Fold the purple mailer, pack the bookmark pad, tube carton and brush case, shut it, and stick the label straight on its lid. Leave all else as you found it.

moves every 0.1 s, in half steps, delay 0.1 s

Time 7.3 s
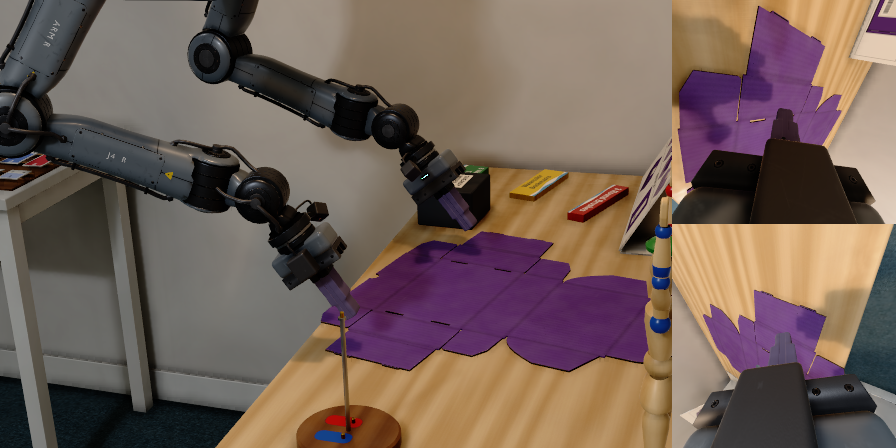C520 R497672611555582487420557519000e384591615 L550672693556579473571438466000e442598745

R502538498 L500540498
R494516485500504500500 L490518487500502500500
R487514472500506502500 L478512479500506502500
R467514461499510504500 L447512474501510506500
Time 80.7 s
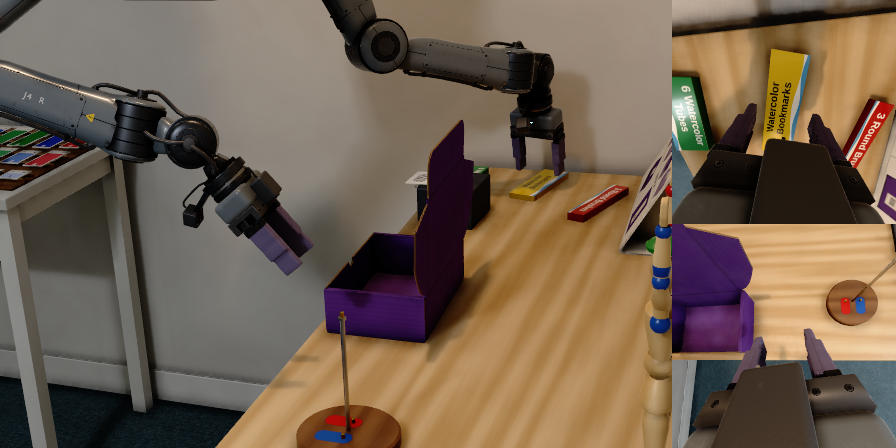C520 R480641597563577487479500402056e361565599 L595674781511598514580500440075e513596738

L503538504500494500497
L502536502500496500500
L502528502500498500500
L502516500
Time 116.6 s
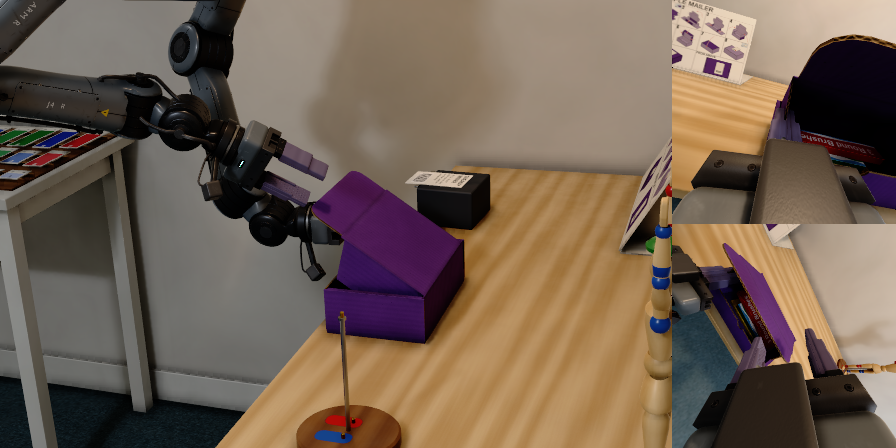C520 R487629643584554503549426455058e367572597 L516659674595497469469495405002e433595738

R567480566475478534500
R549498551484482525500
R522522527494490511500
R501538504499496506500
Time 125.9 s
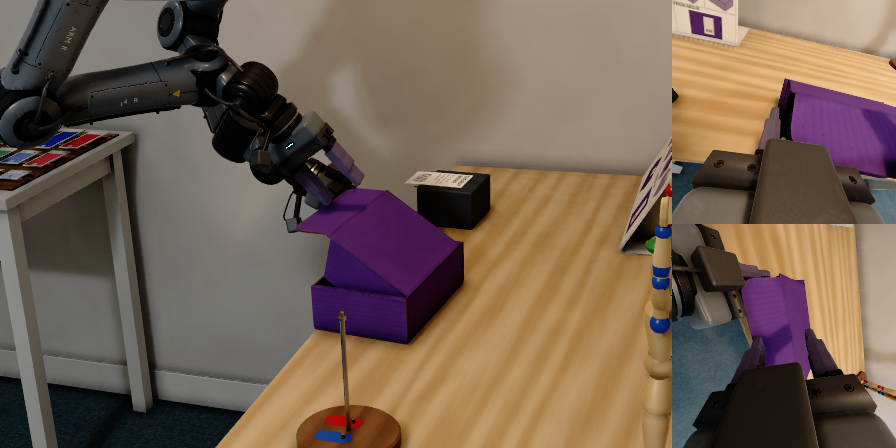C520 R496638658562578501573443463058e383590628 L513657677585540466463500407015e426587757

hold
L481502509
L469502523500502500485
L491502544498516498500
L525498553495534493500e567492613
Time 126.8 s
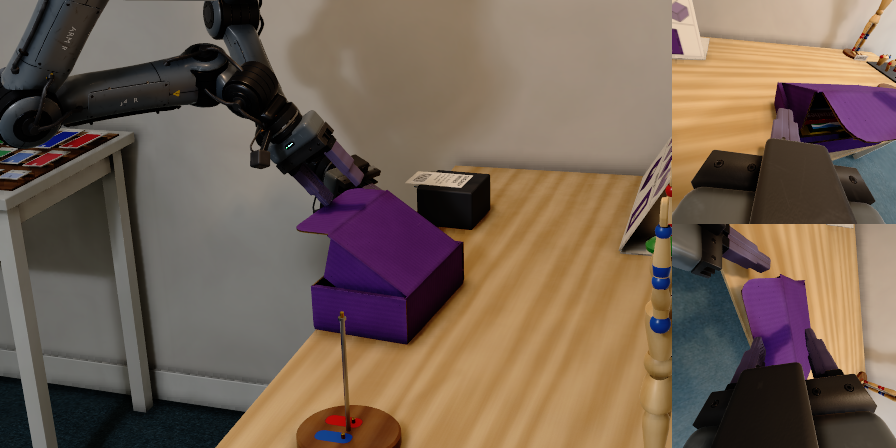C520 R495638658562578502573443463058e383590628 L518657682566531431428498431000e444585780

L529514469495538493500
L506522475498514498500
L491524483
L499518494
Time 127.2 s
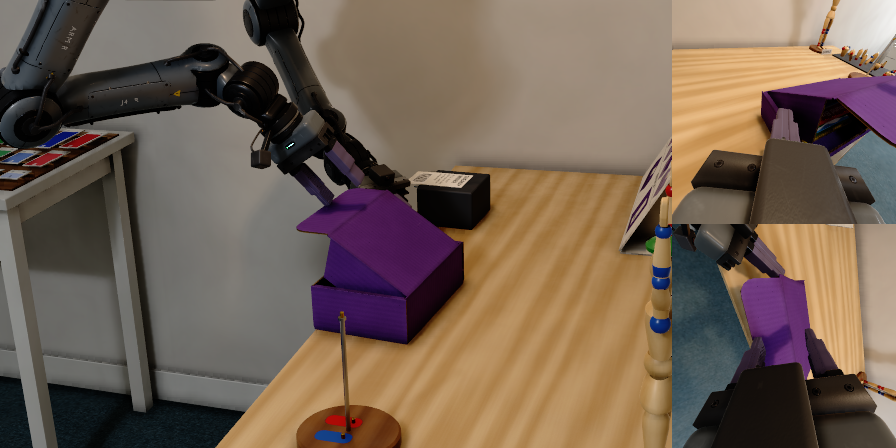C520 R495638658562578501573443463058e383590628 L523660675549526417414500449000e463589783

L500518498
L500520498
L500520498
hold
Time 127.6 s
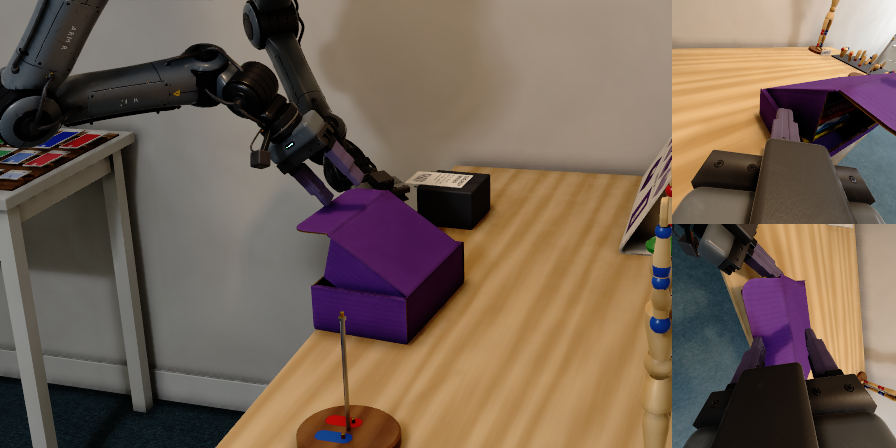C520 R496638659562578502573443463058e383589628 L523662675549524416414500450000e463590781

hold
hold
R503514495504500510500
R507528493509500517500
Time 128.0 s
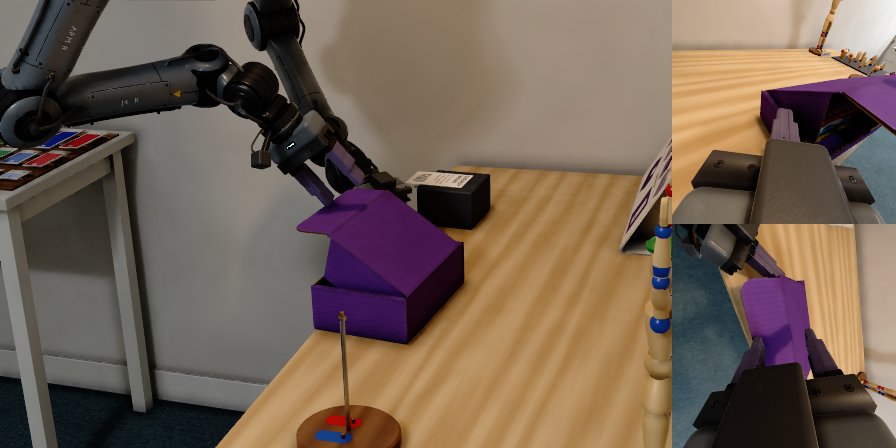C520 R496638658561579502574444463058e383590628 L524662674549523416414500449000e463591781

R509534493511500520500
R511534490509500519500
R515532490
R517530489500500498497
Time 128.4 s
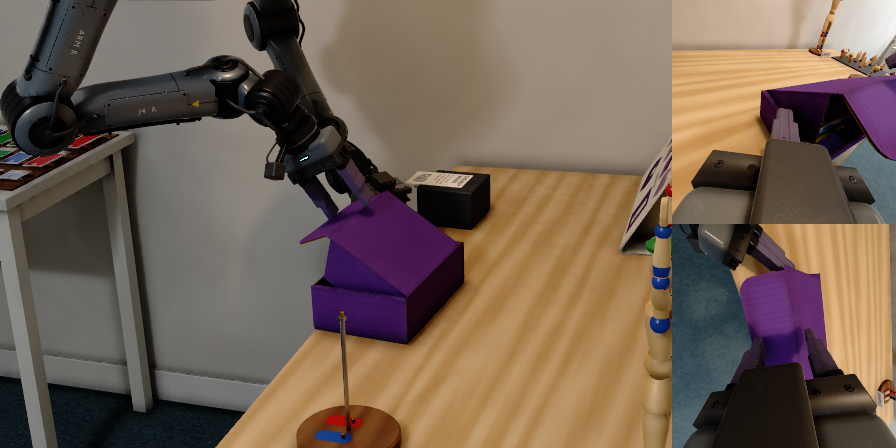C520 R498646657550586508581457459059e388593628 L524662675549523416414500449000e463591781

R515524490492500485500
R515518490486500476500
R515516490486500474500
R517514489488500478494
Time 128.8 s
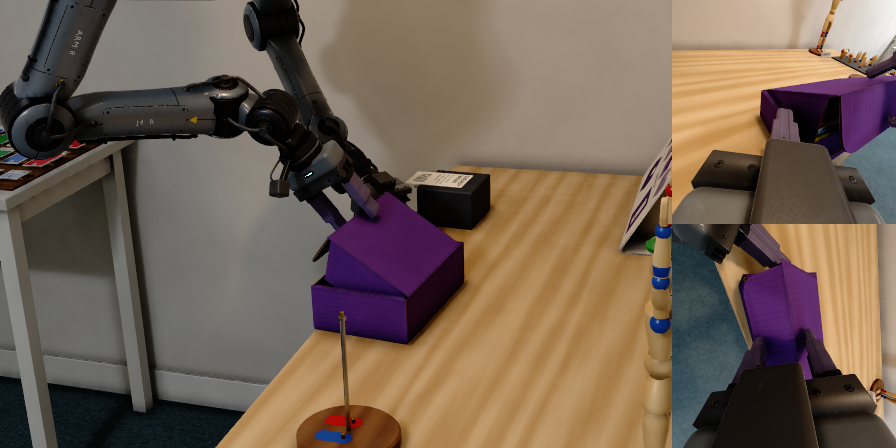C520 R501650656559581503575446462056e388593625 L524662675549523416414500449000e463591781

R517512489491500483500
R515512490492500485492
R509512493491500481500
R500516498489500480497
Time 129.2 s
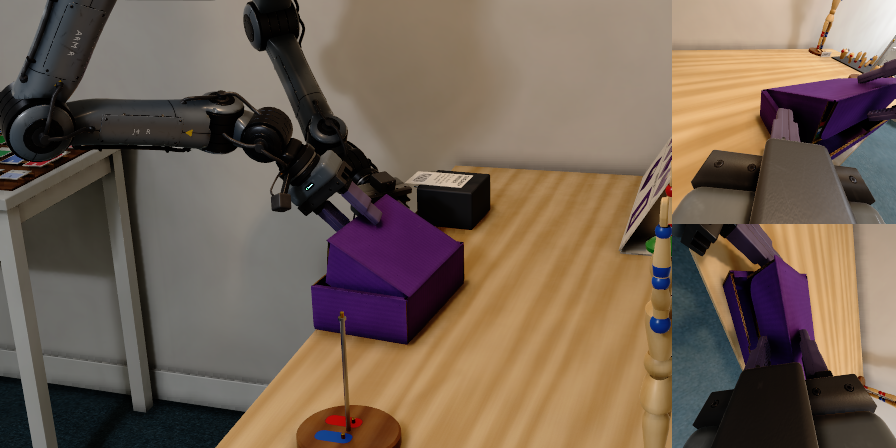C520 R504653654569573498568435466043e388593622 L524662675549523416414500449000e463591781

R492520501492500485500
R490522502495500493500
R494516501497500496500
hold
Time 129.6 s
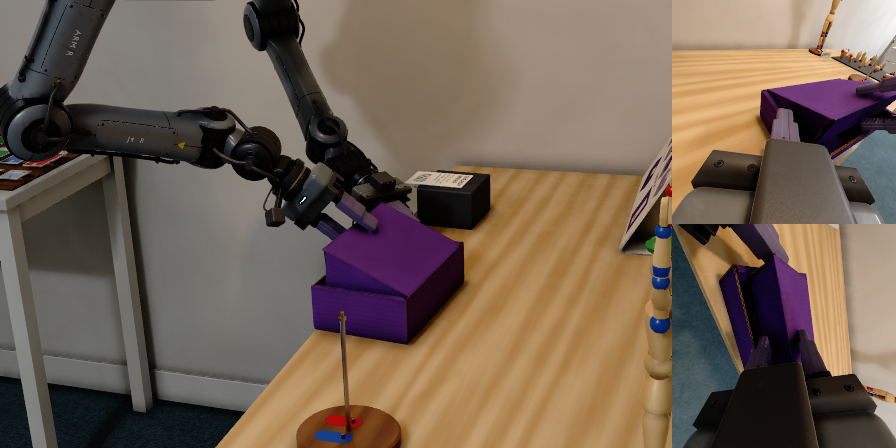C520 R503657655575566495561427469041e387593621 L524662675549523416414500449000e463591781

hold
hold
R490506502518500534505
R479508507532500562517
R479510507527500552500e516510522
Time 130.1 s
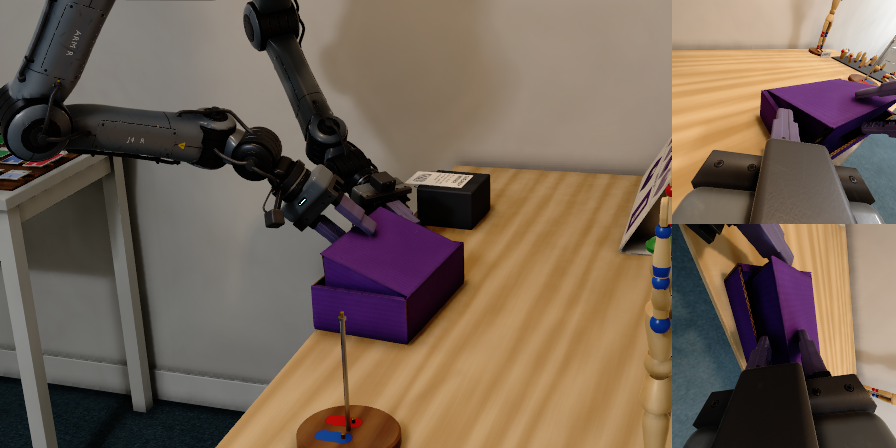C520 R502658655569573499568435466041e387593622 L524662675549523416414500449000e463591781

R479520507515500532519
R479530509506500515500
R488532504
R492532503500500502500
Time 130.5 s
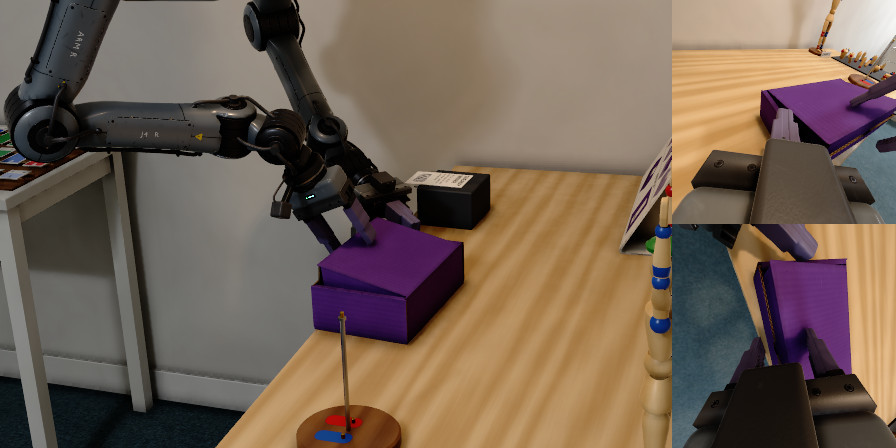C520 R498661657547588509582460459060e389594625 L524662675549523416414500449000e463591781

R494530501
R496520501
R496512501
hold
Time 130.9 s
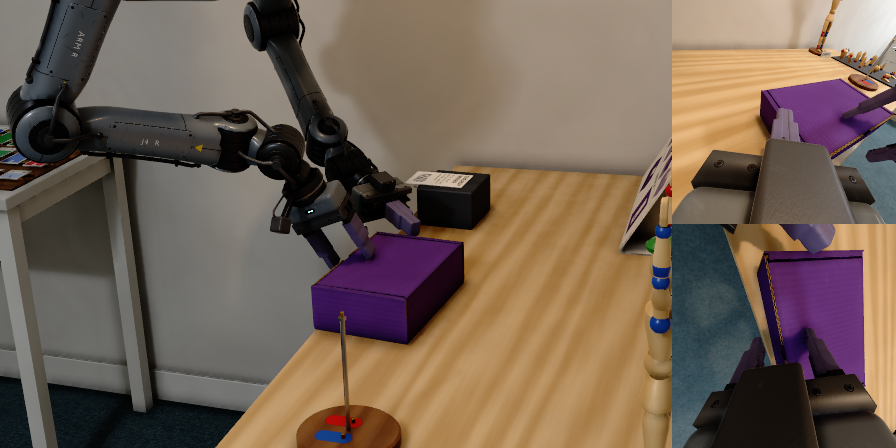C520 R497667657547588509582460459060e390595625 L524662675549523416414500449000e463591781

R498496498502500502470 L493514505507500503530
R499464492506506499500 L488494516501498508500
R501432482512514496500 L483474533497496517500
R503440467525528494500 L478474566484492529500
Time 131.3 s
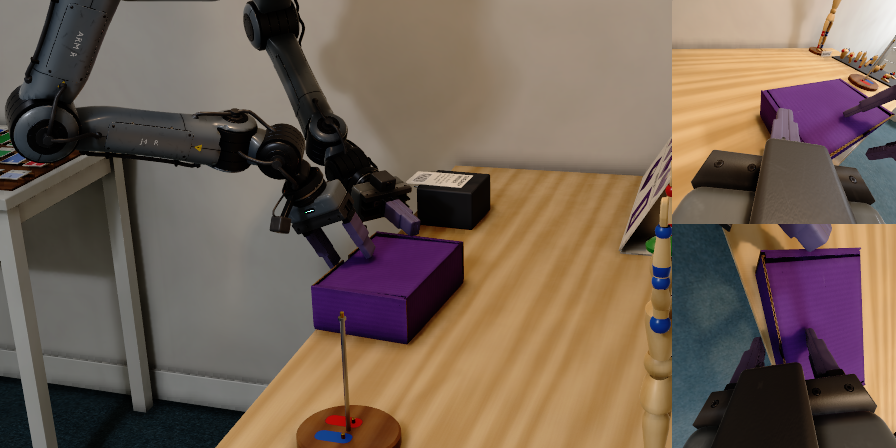C520 R498664656547587510581461457060e389594625 L523661676549524416414498449000e463590782

R511464452537542490500 L476490593472488539500
R509476444543548487500 L470502606465486544500
R509478442544548487500 L469506608464484544500
R511480440544548487500 L473504608465484544500
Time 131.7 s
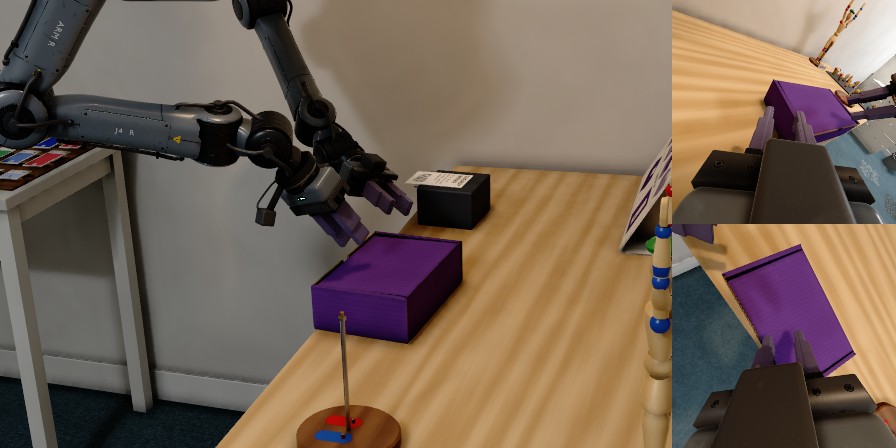C520 R499654647557581516562471428030e381589626 L518658694549522416423465446030e457580792

R513480441541548489500 L479504607465484544500
R509486444533550503500 L489504607464484544500
R509490444525552518500e515506542 L497502608463486544500
R510494446521552531500e533516554 L509500608462486542500
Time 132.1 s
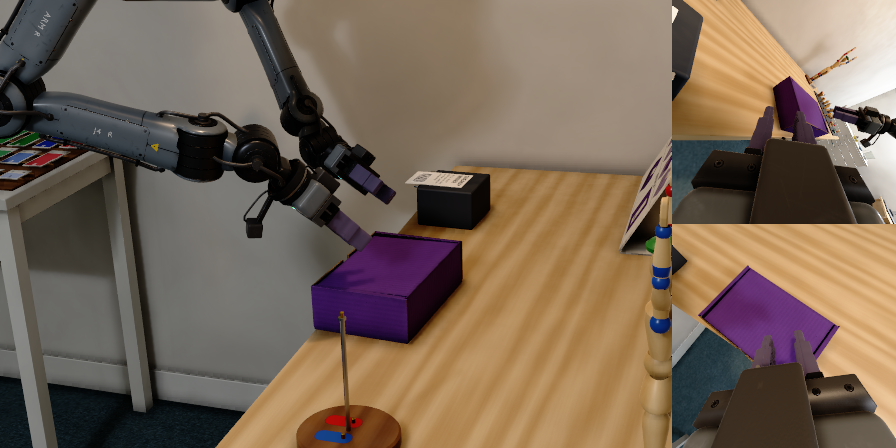C520 R501650634567573516530493405030e377586627 L513659718553517417448429452030e450573797

R508496448518552536500 L519500608464484538500
R508498446516552538500 L529500605464484538500
R506498448516550540500 L533500606462484540500
R507496454518550540500 L537498605462484539500
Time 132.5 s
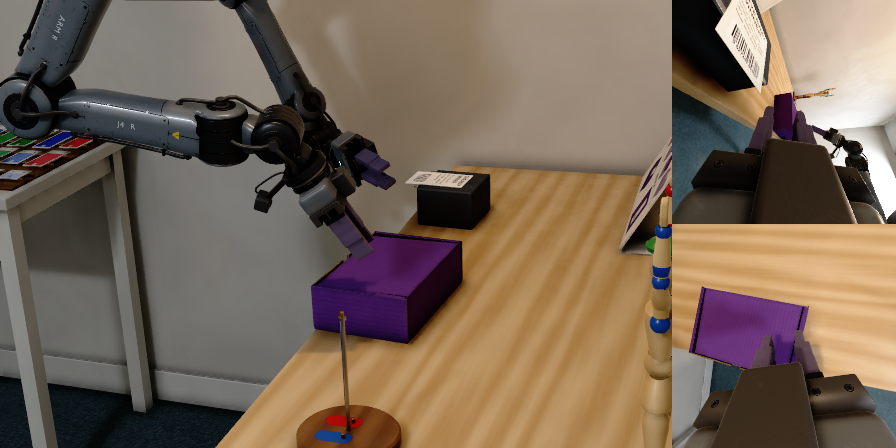C520 R503649622550586503489510401030e387591638 L516659742558511419478407472030e447571797

R506496459516548538500 L532500598465486536500
R504496473510530523500 L520500560479492522500
L507500519493498507500
R496504501500500502500
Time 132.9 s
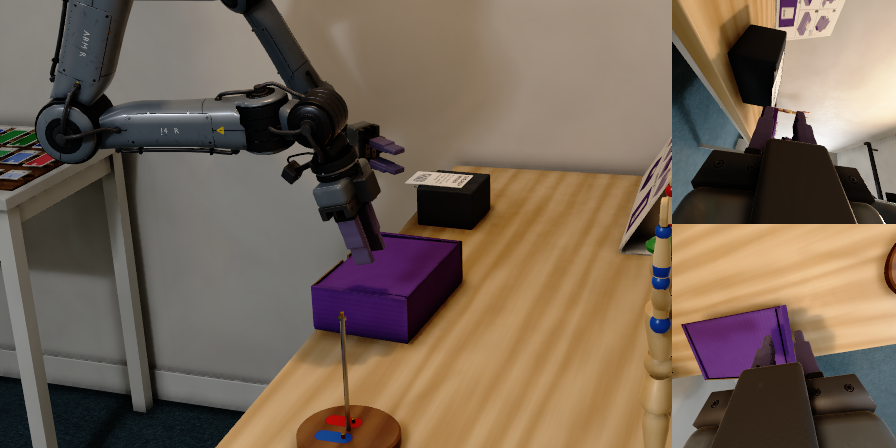C520 R504648613529596501456515411030e400598633 L523658761563507423504400494030e450573796

hold
hold
hold
L500502498
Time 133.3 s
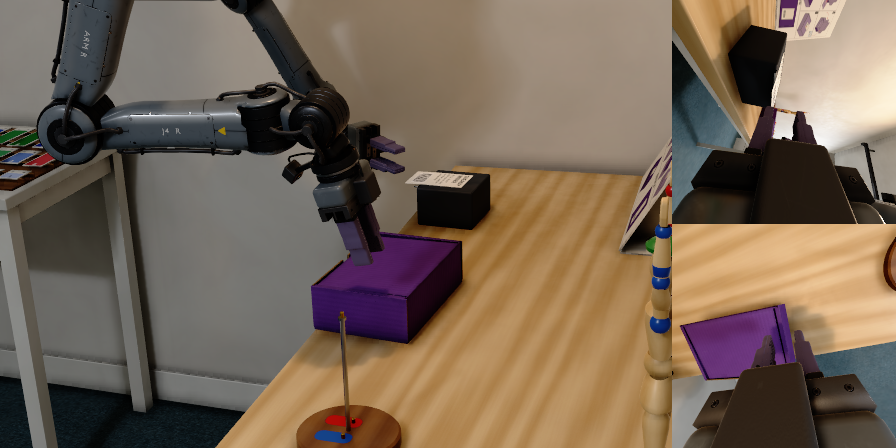C520 R504648613528596502456514412030e400599632 L523658762563507423505400495030e450573796

hold
hold
hold
L511520480500498500500
L524534462
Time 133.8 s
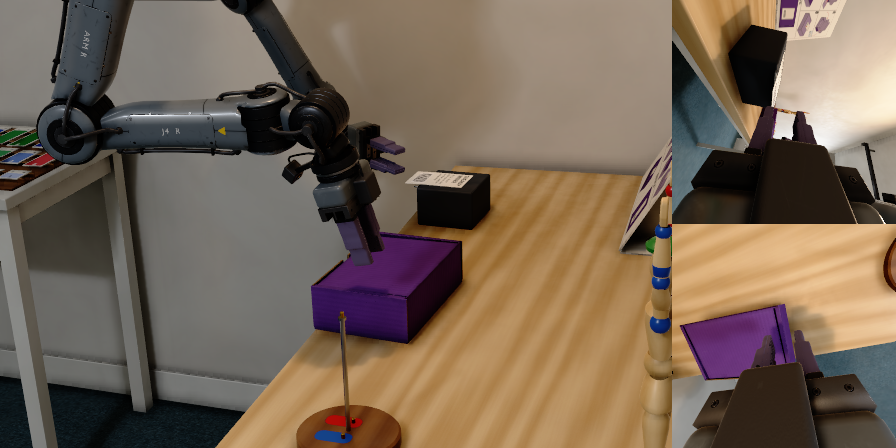C520 R504648613528596501456514411030e400599632 L523659761563507423504400495030e450573796

L528526461
L522512472
L519504479
L517502477500500500470
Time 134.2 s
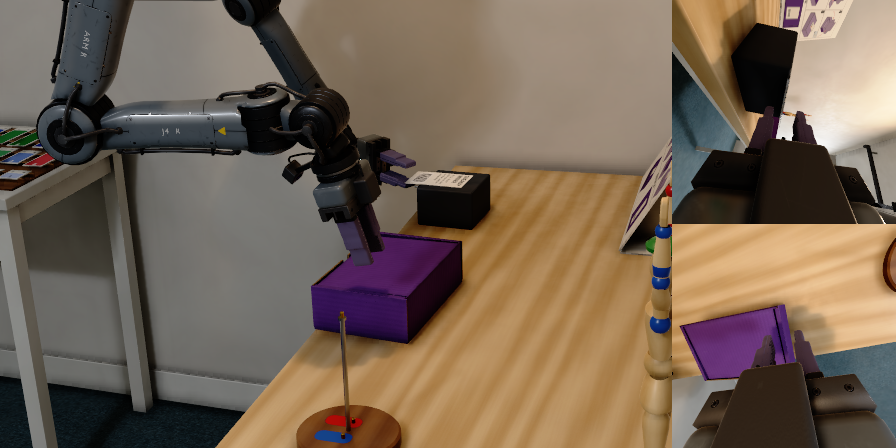C520 R504648613528596501456514411030e400599632 L528664754564507423504400495030e454579792

L512500484
hold
L500500502
hold
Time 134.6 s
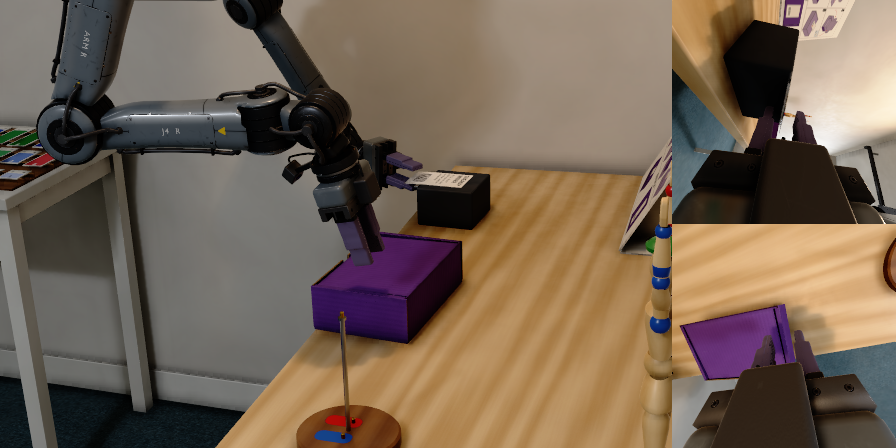C520 R504648613528596501456514411030e400599632 L530664751564507423504400495025e454580791

hold
L500496500
L500470500
L497440496
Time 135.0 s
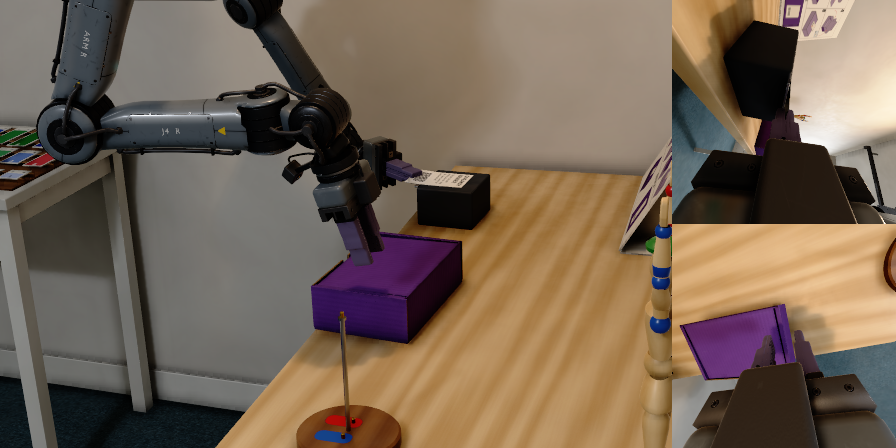C520 R504648613528596501456514411030e400599632 L530664751564507423504400495000e454580792

L492434477
L486446450e457466511
L477468419
L470490399
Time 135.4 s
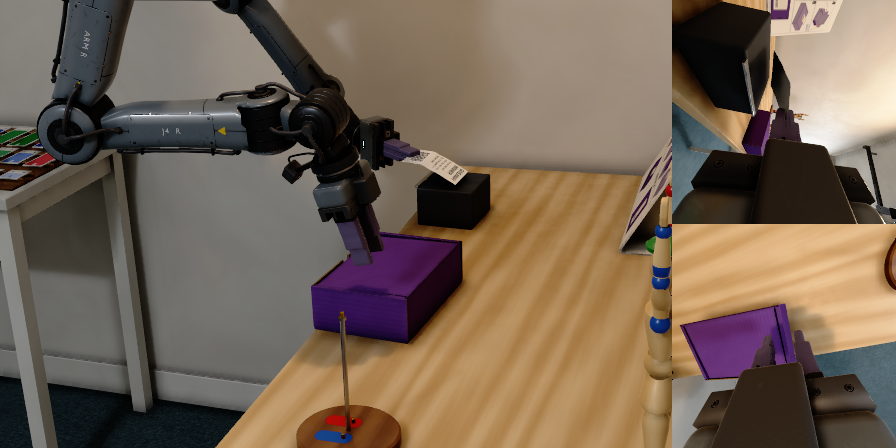C520 R504648613528596502456514411030e400599632 L529651745564507423505400494000e445572795

L466500390
L468502390500502500500
L468502390
L468502390
